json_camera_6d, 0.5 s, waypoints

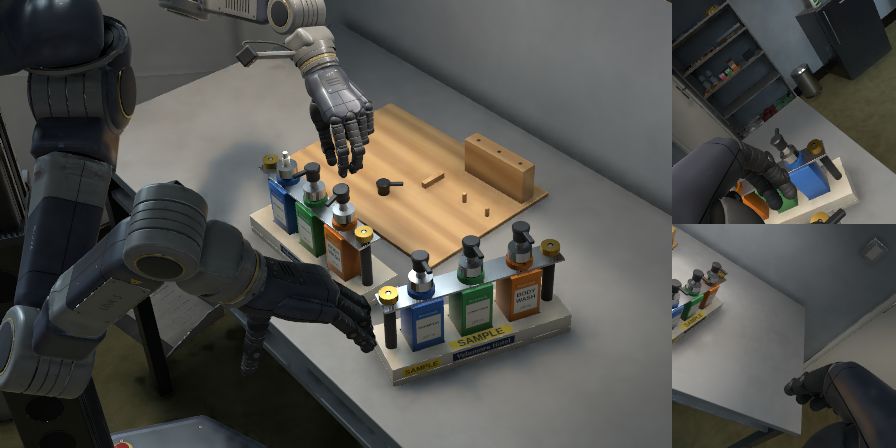R -34 126 1084, 7 77 63, 92 -29 26, 96, tips 15 -12 123, 21 106 124, 4 106 125, -13 107 122, -28 104 102. L 5 -93 1575, 13 90 43, -46 -33 83, 35, tips 15 -22 125, 23 -72 125, 6 -71 125, -10 -40 66, -22 -39 60. Base. Camera 1160, -7 -77 -63
{"right": {"position": [-0.034, 0.126, 1.084], "rotation": [-0.382, -0.563, 0.733, 0.922, -0.292, 0.256], "gripper": 0.096, "thumb": [0.015, -0.012, 0.123], "index": [0.021, 0.106, 0.124], "middle": [0.004, 0.106, 0.125], "ring": [-0.013, 0.107, 0.122], "little": [-0.028, 0.104, 0.102]}, "left": {"position": [0.005, -0.093, 1.575], "rotation": [-0.880, 0.299, -0.369, -0.458, -0.329, 0.825], "gripper": 0.035, "thumb": [0.015, -0.022, 0.125], "index": [0.023, -0.072, 0.125], "middle": [0.006, -0.071, 0.125], "ring": [-0.010, -0.040, 0.066], "little": [-0.022, -0.039, 0.060]}, "base": [0.000, 0.000, 0.000]}

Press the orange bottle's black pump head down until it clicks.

{"right": {"position": [-0.034, 0.126, 1.084], "rotation": [-0.382, -0.563, 0.733, 0.922, -0.292, 0.256], "gripper": 0.096, "thumb": [0.015, -0.012, 0.123], "index": [0.021, 0.106, 0.124], "middle": [0.004, 0.106, 0.125], "ring": [-0.013, 0.107, 0.122], "little": [-0.028, 0.104, 0.102]}, "left": {"position": [0.006, -0.082, 1.583], "rotation": [-0.878, 0.293, -0.378, -0.461, -0.310, 0.831], "gripper": 0.035, "thumb": [0.015, -0.021, 0.124], "index": [0.023, -0.071, 0.125], "middle": [0.006, -0.072, 0.124], "ring": [-0.010, -0.040, 0.066], "little": [-0.021, -0.039, 0.060]}, "base": [0.000, 0.000, 0.000]}
